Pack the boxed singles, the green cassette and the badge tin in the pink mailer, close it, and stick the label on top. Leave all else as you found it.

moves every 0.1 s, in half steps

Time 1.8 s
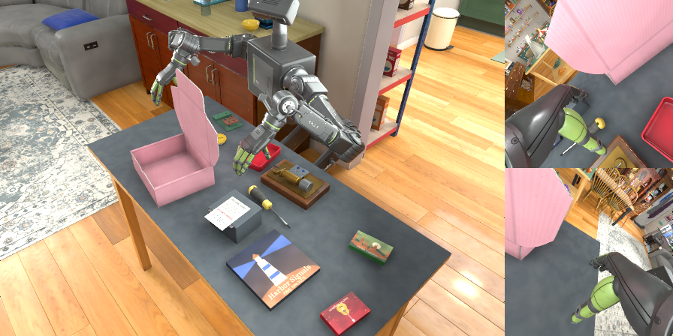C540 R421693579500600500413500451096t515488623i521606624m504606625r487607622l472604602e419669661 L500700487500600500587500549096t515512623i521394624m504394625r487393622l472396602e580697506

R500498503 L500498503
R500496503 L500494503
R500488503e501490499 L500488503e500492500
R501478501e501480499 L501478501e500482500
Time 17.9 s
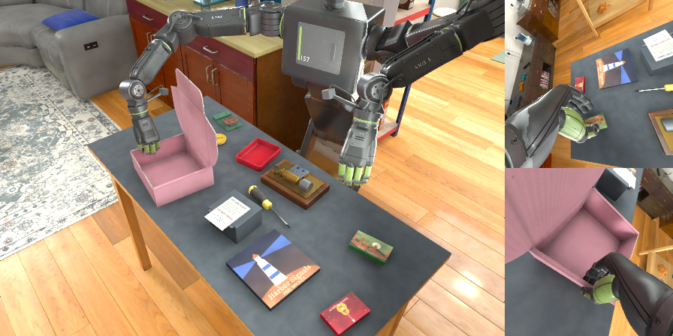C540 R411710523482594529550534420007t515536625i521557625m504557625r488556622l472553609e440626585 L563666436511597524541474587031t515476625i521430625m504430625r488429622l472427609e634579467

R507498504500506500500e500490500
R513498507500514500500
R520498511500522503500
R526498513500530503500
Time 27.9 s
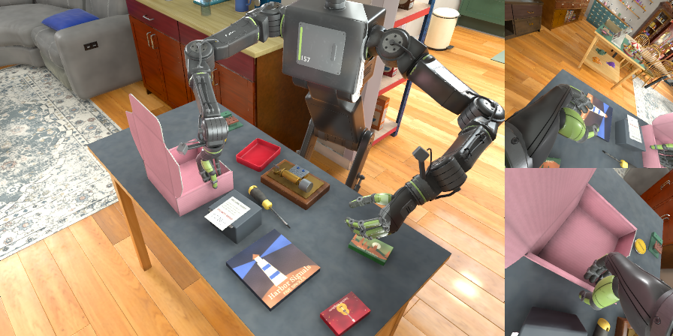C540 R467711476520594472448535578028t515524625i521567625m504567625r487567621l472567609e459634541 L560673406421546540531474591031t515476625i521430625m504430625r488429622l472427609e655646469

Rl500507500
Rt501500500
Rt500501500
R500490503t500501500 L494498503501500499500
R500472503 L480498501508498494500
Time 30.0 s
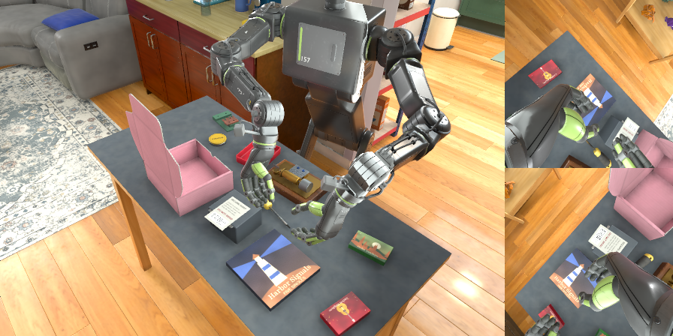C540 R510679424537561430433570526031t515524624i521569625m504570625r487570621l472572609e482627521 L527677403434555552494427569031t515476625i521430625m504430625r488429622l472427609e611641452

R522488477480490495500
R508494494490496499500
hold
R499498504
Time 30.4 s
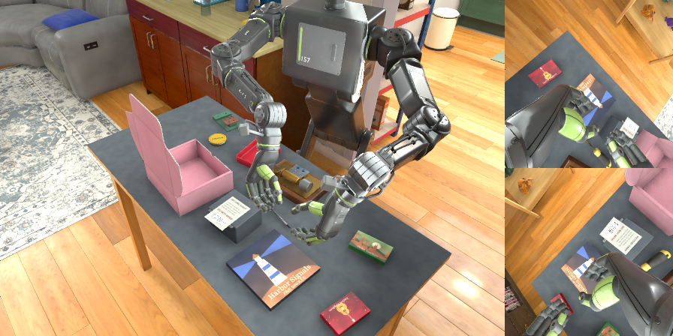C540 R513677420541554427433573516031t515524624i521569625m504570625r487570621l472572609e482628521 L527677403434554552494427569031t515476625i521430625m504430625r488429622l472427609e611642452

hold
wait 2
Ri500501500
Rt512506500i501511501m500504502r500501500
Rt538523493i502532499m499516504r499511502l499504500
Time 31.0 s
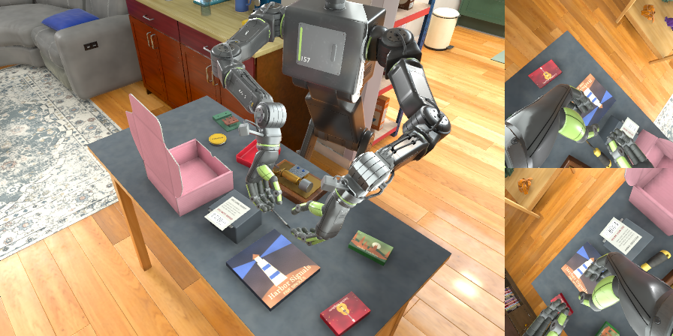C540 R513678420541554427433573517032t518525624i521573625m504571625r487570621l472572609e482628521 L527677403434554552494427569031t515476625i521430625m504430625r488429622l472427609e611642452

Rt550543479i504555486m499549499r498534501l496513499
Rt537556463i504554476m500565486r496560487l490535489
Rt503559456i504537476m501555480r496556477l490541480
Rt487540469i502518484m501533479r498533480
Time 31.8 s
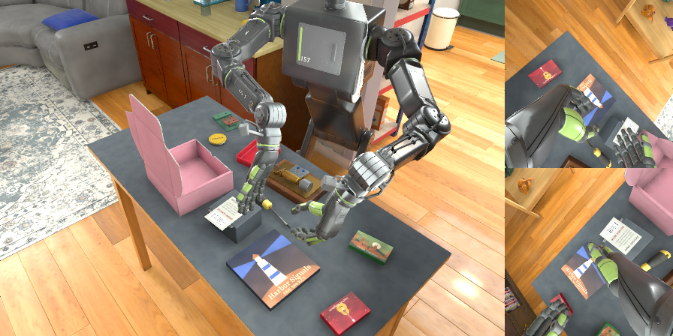C540 R513678420541554427433573517029t556604575i527643597m504653603r483644598l461622586e482628521 L527677403434554552494427569031t515476625i521430625m504430625r488429622l472427609e611642452

Lt537478494i502469498m500479504r499489502l499497500
Lt549458479i504445485m500446497r498464500l495485498
Lt537444463i504446477m500433484r497447491l491470491
Lt504441456i503465479m500445474r496447479l491462483
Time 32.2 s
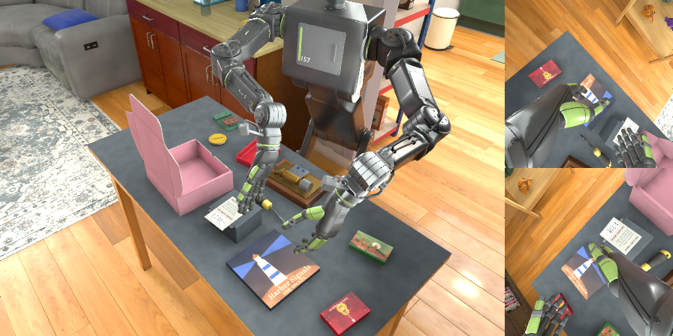C540 R513678420541554427433573517029t555604575i527643597m504654602r483645598l460623585e482628521 L527677403434554552494427569045t568436605i525376613m504377624r485393622l467411607e611642452

Lt490461470m500471480r497467481l494470483
Lt487481485i501491491m500488489l497485489
Lt492495497m501496496r499491491l498493493
R500500503 L499500504m501497496l499495494
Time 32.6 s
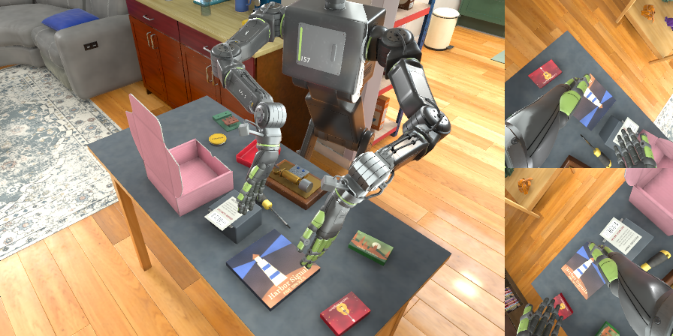C540 R513678420541554427433573517029t555604575i527643597m504654602r483645598l460623585e482628521 L527677403434554552494427569029t557397575i527358598m504348604r482359602l461381589e611642452

R499512499 L495514506m500498497
R497530492 L489532506
R498554487 L486554503t500499500
R498572487e537558493 L485570505
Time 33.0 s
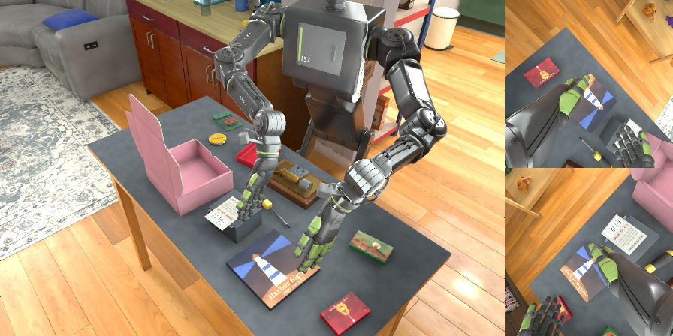C540 R512682418541554427433573516029t555604575i527643597m504654602r483645598l460623585e485632520 L525682404434554552494427569029t555397575i527357597m504349605r482355598l460377585e609645452

R500574494500500500500 L490576505m500497497
R500570500 L496570504500500500500
R500554503 L500554506m500497496
R502540504 L500538506
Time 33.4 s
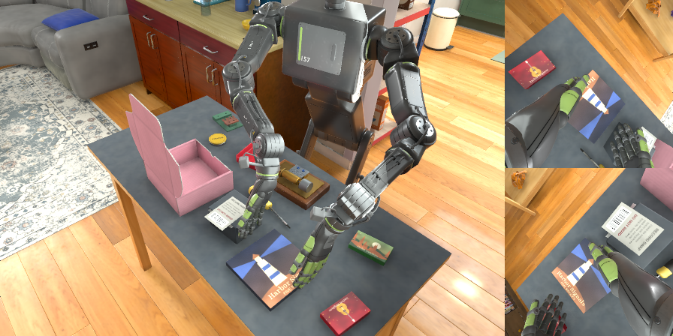C540 R513700416542554427434573516029t555604575i527643597m504654602r483645598l460623585e491642520 L523700404434554552494427568029t555396575i527357597m504346602r482355597l460377585e605651454

R500520506 L500520506m500500499
L499506504m500501501
hold
L500496503
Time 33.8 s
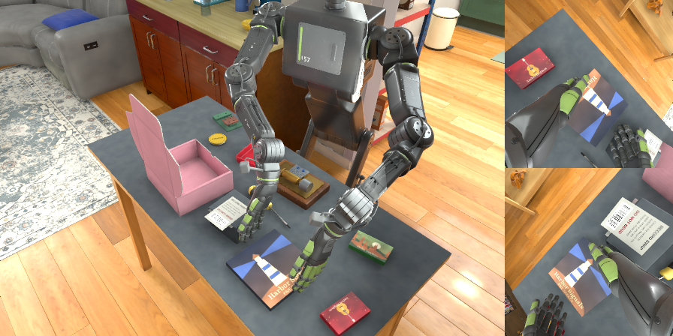C540 R513703416541554427434573517029t555604575i527643597m504654602r483645598l460623585e492644520 L523703404434554552494427568029t555396575i527357597m504347602r482355597l460377585e605652455

hold
hold
hold
R502496504
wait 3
R499498504 L500498503
R499502504 L500502503
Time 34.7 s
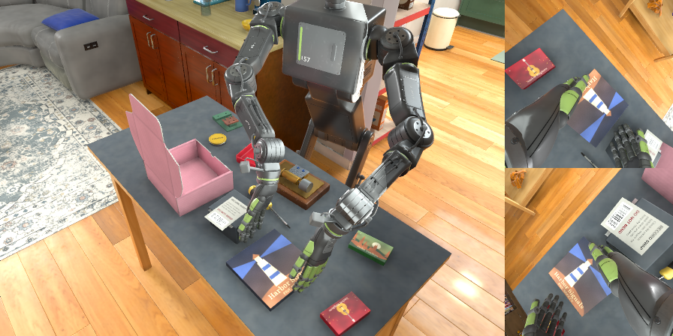C540 R513703416541554427434573517029t555604575i527643597m504654602r483645598l460623585e492644520 L523703404434554552494427568029t555396575i527357597m504347602r482355597l460377585e605652455

R500508506 L499506504
R500510506 L499510504
R499508504 L500508506
R500506503 L502506504
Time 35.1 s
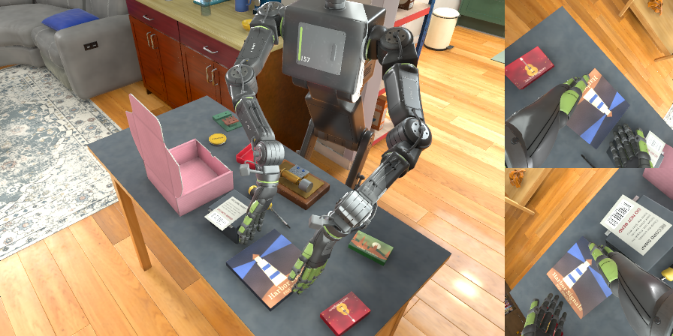C540 R513705416541554427434573517029t555604575i527643597m504654602r483645598l460623585e493645520 L523705404434554552494427568029t555396575i527357597m504347602r482355597l460377585e604653455

R502506504 L502506504
R500504506 L500506503
R499504504 L500504503
R499504504 L499502504
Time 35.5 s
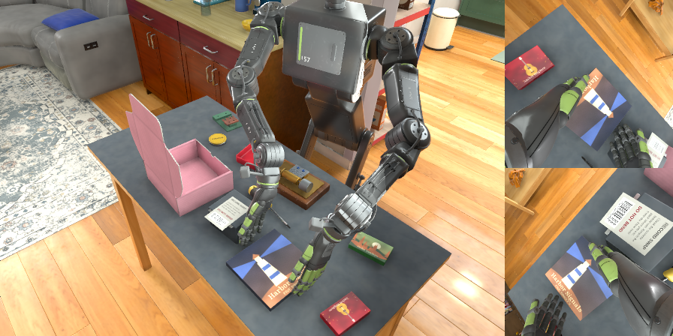C540 R513707416541554427433573517029t555604575i527643597m504654602r483645598l460623585e494646520 L523707404434554552494427568029t555396575i527357597m504347602r482355597l460377585e603653456

R500504506 L500504506
R499504504 L502504504
R499496504 L502496504
Rm500499500
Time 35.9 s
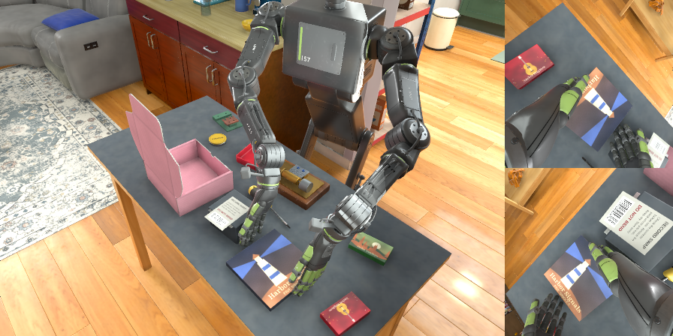C540 R513708417541555427433573517029t555604575i527643597m504654602r483645598l460623585e494647520 L523708404434554552494427568029t555396575i527357597m504347602r482355597l460377585e603654456

hold
hold
Rm500501499
Rm500501500 L500496503
hold
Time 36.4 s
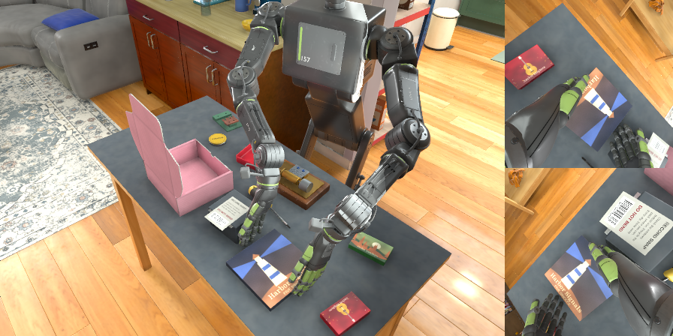C540 R513707416541554427434573517029t555604575i527643597m504654601r483645598l460623585e494647520 L523708404434554552494427568029t555396575i527357597m504347602r482355597l460377585e603654456

L499498504
R499494504 L499500504
R499492504 L500504503
Rm500500499 L502504504
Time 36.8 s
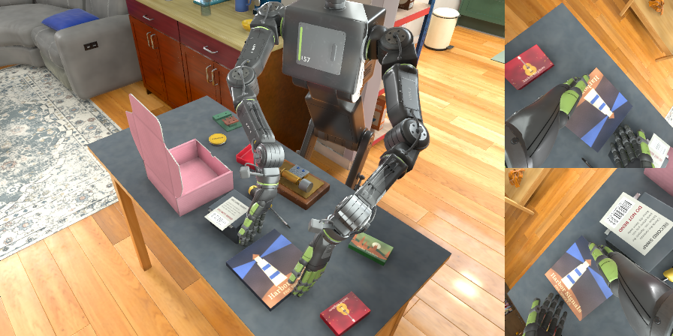C540 R513707416541554427434573517029t555604575i527643597m504654602r483645598l460623585e494646520 L523708404434554552494427568029t555396575i527357597m504347602r482355597l460377585e603654456

L500502506
Rm500500499 L500496503
L500496503
hold
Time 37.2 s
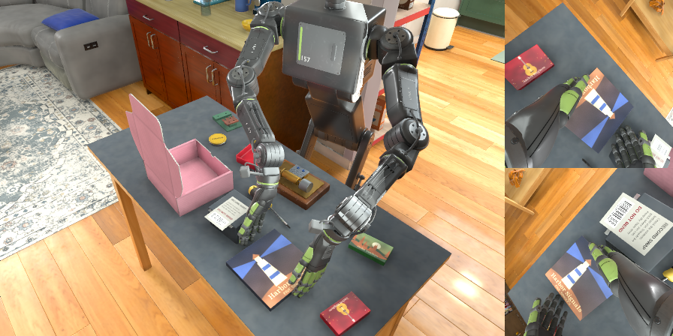C540 R513707416541554427434573517029t555604575i527643597m504653601r483645598l460623585e494646520 L523709404434554552494427568029t555396575i527357597m504347602r482355597l460377585e603654456

Rm500500501
L500496506
hold
hold
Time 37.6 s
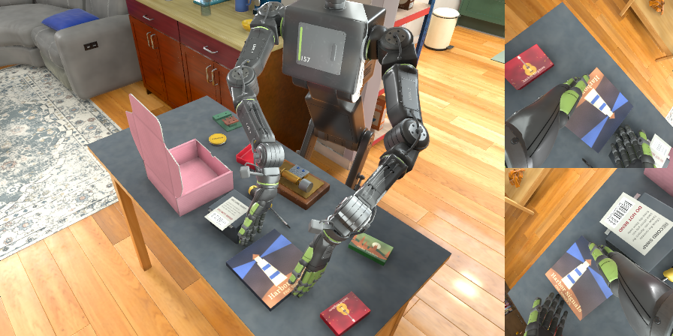C540 R513707416541554427434573517029t555604575i527643597m504654602r483645598l460623585e494646520 L523709404434554552494427568029t555396575i527357597m504347602r482355597l460377585e603654456

R504496498 L496494510
R508496491 L489492517
R512498490 L488494519
R512498492 L491496516
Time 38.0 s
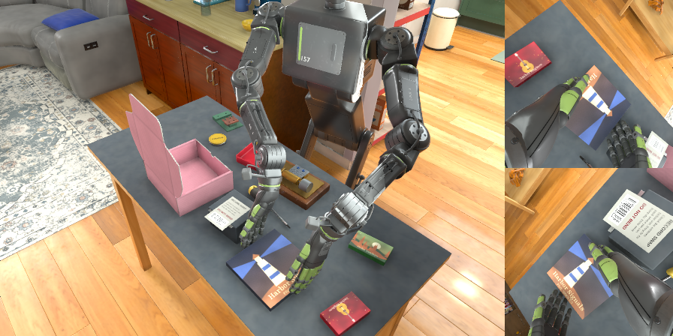C540 R514707414541554427434573517030t555604575i527643597m504654602r483645598l460623585e498646519 L522708406434554552494427568029t555396575i527357597m504346602r482355597l460377585e604654456

R510496495 L492498514
R508496497m500498501 L491498513
R507496498 L492496512
Lm501503504r501502503
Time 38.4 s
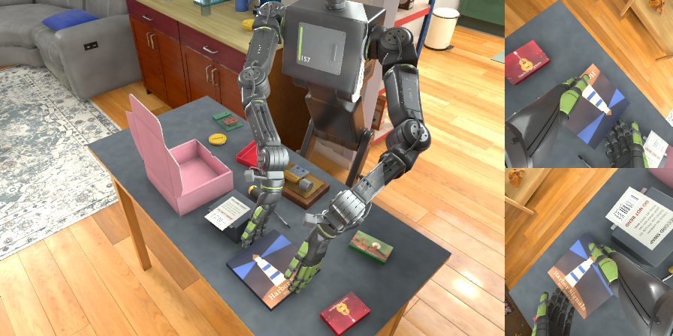C540 R515707413541555427433572518031t555604575i527643597m504656598r482647595l460623585e503646517 L521708407434555551493428569031t555396575i527357597m504344598r482353595l460377585e604655456

Rm500496505r500497503 Lm501504505r501503504
Rm500495506 Lr501504505
Rm500495507r500496504 Lr501503504
R506484503 L495488509m501505506r501504504
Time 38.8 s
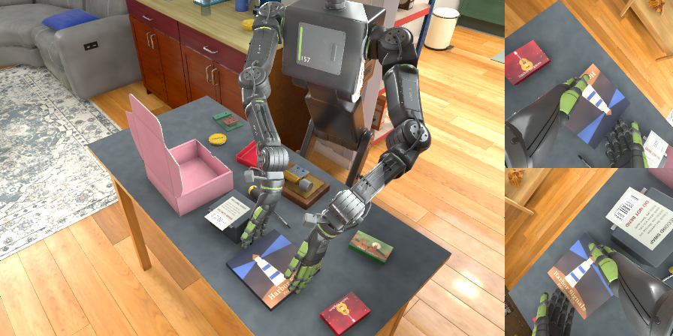C540 R515707413540556427433572518030t555604575i527643597m504656598r482647595l460623585e503646517 L521708407434555551493428569031t555396575i527357597m504344599r482353595l460377585e604655456

R509472503m500496505 L496474510m501506506r501505505
R517460505m501495506 L506462514m501506507
R530452512 L518454519m501507507r501504505
R542444520m501494507 L529448524m501507508r501504505
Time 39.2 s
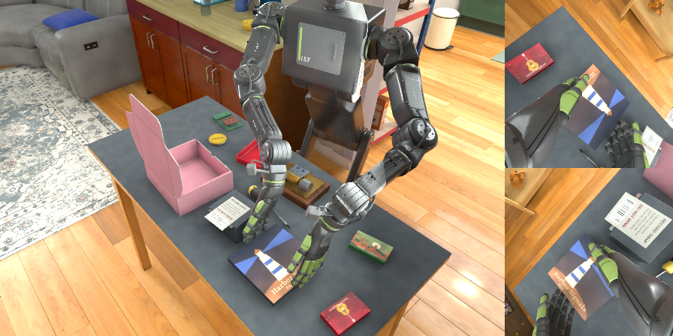C540 R517701414540556427433572518031t555604575i527643597m504656599r482647595l460623585e498643518 L523702408434556551493428569030t555396575i527357597m504345600r482354596l460377585e609653455

R549440521 L536442528m501507508
R552440521m501493508r500496505e487474499 L539442531r501504505
R550440522e490470496 L538442533m501507507
R545440528m501492508e484470499 L531440537
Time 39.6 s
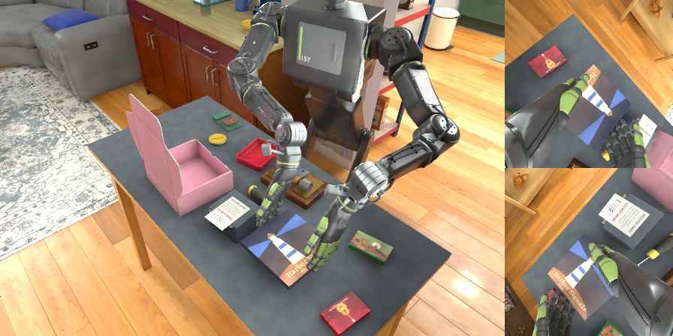C540 R526689418540556427433572518030t555604575i527643597m504655599r482646595l460623585e494637518 L533690413434556550492428569029t555396575i527357597m504346601r482355598l460377585e622650456

R534442537m501492508r501495506e476476502 L520442543503504503500m501507507r501503503
R507456548m502492509r501494506e455504519 L492456555
R477474557r501495506e440538535 L461474568m500507508
R456484563496500496500m501492509e435554546 L443486573r501504504
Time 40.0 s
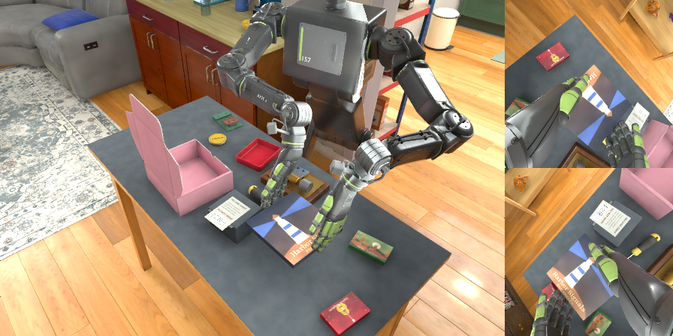C540 R527681428540556428432571519030t555604575i527643597m504654601r482645597l460623585e484637522 L533682422434556550492428569030t555396575i527357597m504346601r482355597l460377585e628648456

R447488563e435544549 L435492573503504503500
R450492560m501492508e440536550 L436496572
R451494561e443530553 L438494573503504503500m501508508
R454492561r500496504e447530557 L439492572
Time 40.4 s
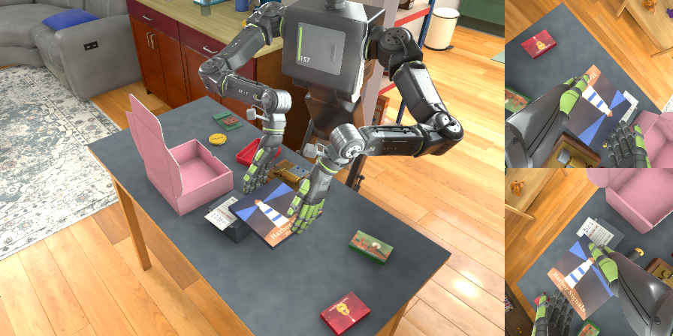C540 R516680440539556427433572519029t555604575i527643597m504653602r482645598l460623585e470645533 L523681434435556551493429570029t555396575i527357597m504346601r482355597l460377585e622650455

R451492561496500496500e456540560 L438494573504504504500
R450494563e463548564 L436494575r500503504
R451492561e470552565 L436494575503504503500
R451492561r501497503e477552566 L436494572503504503500
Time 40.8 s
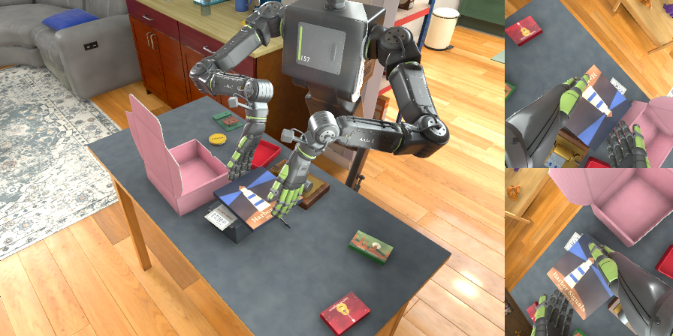C540 R503679455539556427433572520029t555604575i527643597m504653602r482644598l460623585e462653546 L509680449435556551493428570029t555396575i527357597m504346601r482355597l460377585e613651455

R450494560e481550567 L438494573
R450492560496500499500e477534569 L438494573r501503503
R451492561e469514572 L438494573503504503500
R449492561e463500575 L438494573m501508508
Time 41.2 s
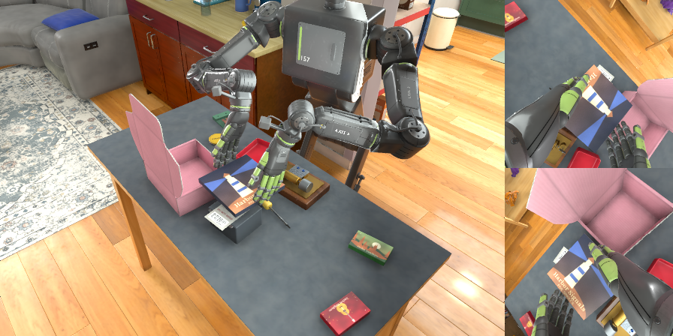C540 R493678467538556427433572520029t555604575i527643597m505653602r483644598l460623585e456660560 L499680460436556552494428569029t555396575i527357597m504347602r482355598l460377585e601653456

R450492560e466496578 L438494570
R451494561r500498503e469494580 L438494573
R451492561e473488582 L439492572504504504500
R453494560497500497500e475484583 L440494573
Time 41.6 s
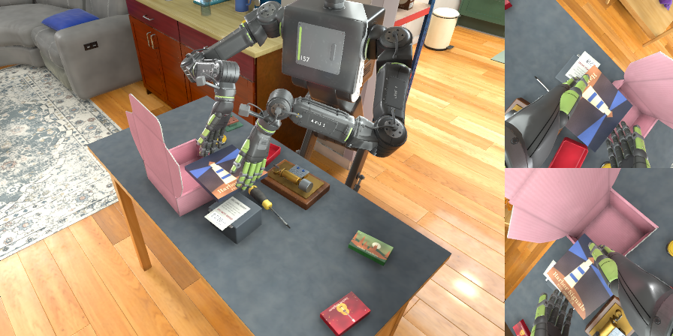C540 R480678480538556426433572520029t555604575i527643597m505653602r483645598l460623585e449658577 L487679474436556553494428569029t555396575i527357597m504347602r482356598l460377585e588654459

R453492560r500497503e479484587 L439494572502504504500
R453494560r500496504e485480587 L440494570
R453492560r500497503e486472591 L442492572
R453492560r500498502 L442492572r501502502
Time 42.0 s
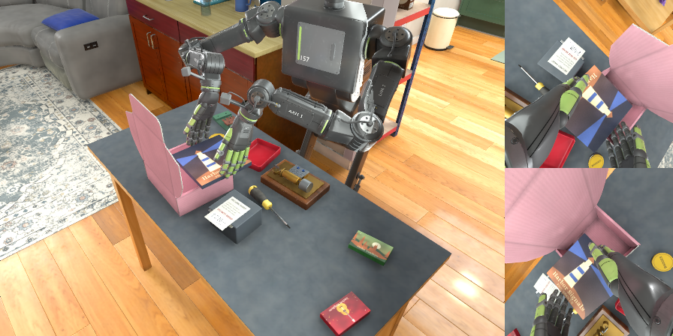C540 R467677496537556426434572521029t555604575i527643597m505653602r482644598l460623585e445652595 L473678489437556553495428570029t555396575i527357597m504347602r482356598l460377585e574653464

R454492558496500499500 L443494570503504503500
R462492547r500498502 L453494560e447490530
R474494534m500493508r500498502 L463494545
R491496516 L480494528504502504500m500507508
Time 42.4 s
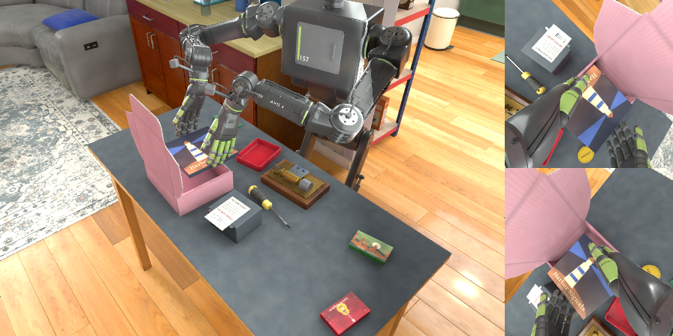C540 R457677507536556425434572521029t555604575i527643597m504654602r482645598l460623585e445646610 L463678500437556554496429570029t555396575i527357597m504347602r482356598l460377585e563651470

R503496503r500498502
Rm501493507
Rm501494506 Lm501507508
Rm501494507 Lm501506507
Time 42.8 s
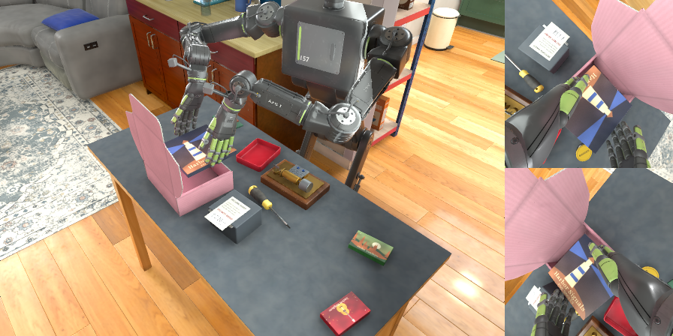C540 R456677507536556425434572521029t555604575i527643597m504654602r482645597l460623585e445645612 L462678501437556554496428569029t555396575i527357597m504346602r482355598l460377585e563651471

Rm501493508 L496496510m501506506r501501502
R501504490501498501500m501493508r501498502 L489502506500502500500
R494516478506498505500m502494507 L477510501494504497500m501506506e475482512
R486530465510500510500m502494507r501498502 L463522496488504492500m501507507r500501501e460460517
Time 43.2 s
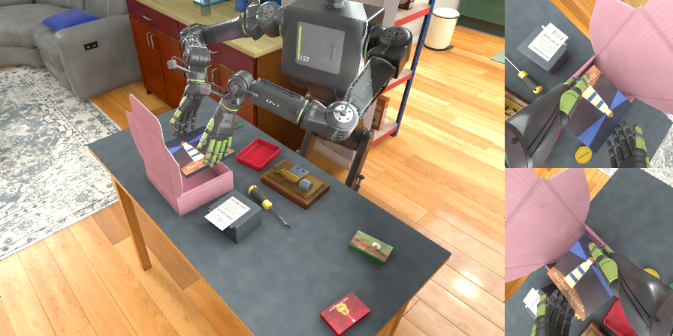C540 R455679506535559427432570523030t555604575i527643597m504654602r482645597l460623585e445646608 L460680500438558553495430571029t555396575i527357597m504346601r483355597l460377585e560650472

R479538458513502512500m501492508r500497503 L453528492484504491500e448444523
R482546461512500511500 L457534493486502492500e453452527
R489550471509498508500m501493506r500498502 L466540496490502493500m501508508e459472533
R501554484506498505500 L480546501493502496500r501502502e476500529
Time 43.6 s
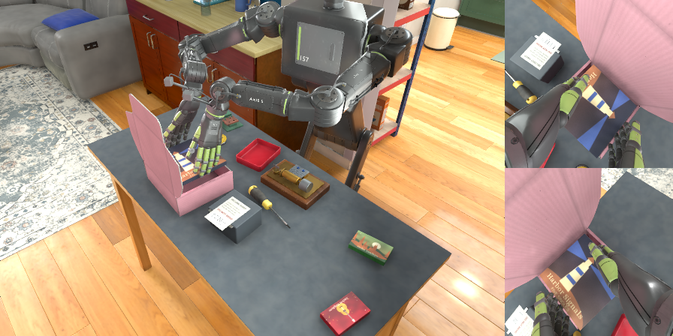C540 R449689499529569434427561531029t555604575i527643597m504653602r482644598l460623585e445652598 L452689497444569546490439579029t555396575i527357597m504346601r482354597l460377585e551640477

R507554493500500503500r501499502 L492548506e488518522
R510556495m502493507 L499552507m501507508r501502502e494524516
R510554495497498500500m502492508r501498503 L500552508501502501500r501502502
R508550497m502493507 L500546508
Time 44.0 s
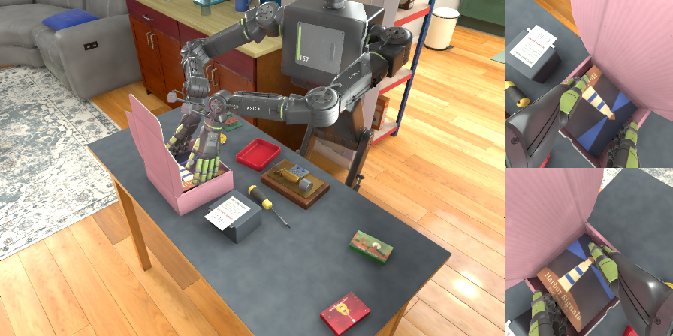C540 R449702499528570434426559532029t555604575i527643597m504653602r483644598l460623585e447657597 L451700497445571545489441580029t555396575i527357597m504347602r482355597l460377585e550644480

R507542495500498500500r500498502 L499536507
R508532497 L499528507m501507507
R508522497r500499501 L499522507501502501500m501506506
R508512497 L500512508
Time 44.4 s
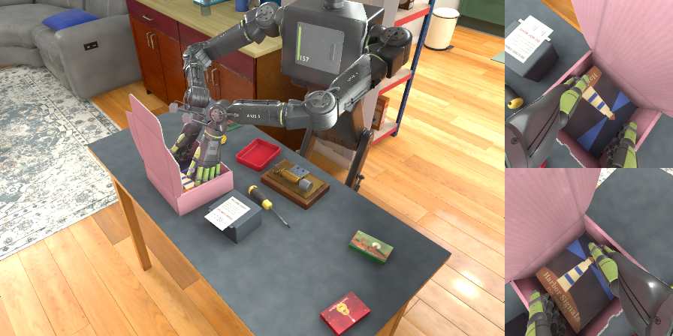C540 R449710499528571435426559533029t555604575i527643597m504653602r482644599l460623585e449660597 L451707496446571545489441580029t555396575i527357597m504347603r482356598l460377585e550648482

hold
Rm501494507
Rr500500501 Lr501501501
Rm501493508
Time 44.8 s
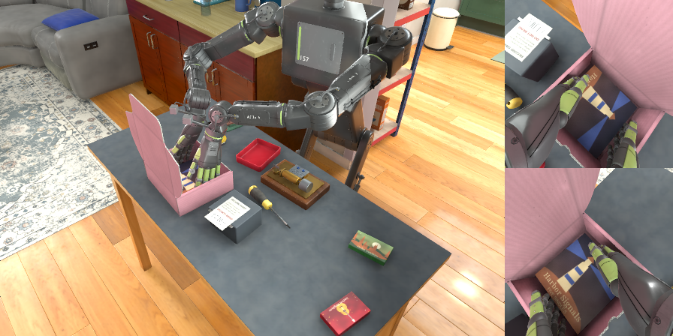C540 R449711499528571435426559533029t555604575i527643597m504653602r482645598l460623585e449660597 L451708497446571545489441580029t555396575i527357597m504347603r482356598l460377585e550648482

R504496498m501493507r501500500 L502496504m502506506
R501496501r500501499 L504496501
R502496504m502494506r500500499 L506496497m501505505
R502496504 L506496497
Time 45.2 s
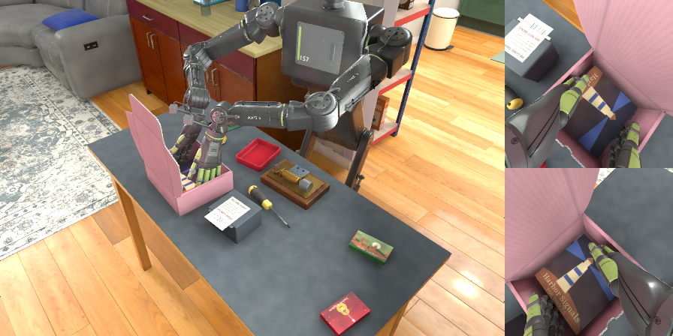C540 R448710499528571435426559532028t555604575i527643597m505651605r483643600l460623585e449660598 L451708496446571545490441580028t555396575i527357597m505349604r483357599l460377585e550648481

Rm501496504 Lr499500500
Rm501497503r499502497 Lr499499499
Lm500503503
R500496503m501498503 Lr499498498
Rm501498502r499502498 Lm500502502r498497497
